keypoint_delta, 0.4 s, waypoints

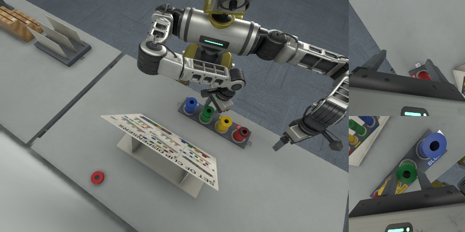R 187 647 320, -19 98 -9, -40 0 91, 50. L 482 611 160, 7 98 -19, -95 0 -32, 105. Base. Camera 744, 4 91 41, 100 -4 0

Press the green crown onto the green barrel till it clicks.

R499515500496499509504499491 L500500500 B500500500
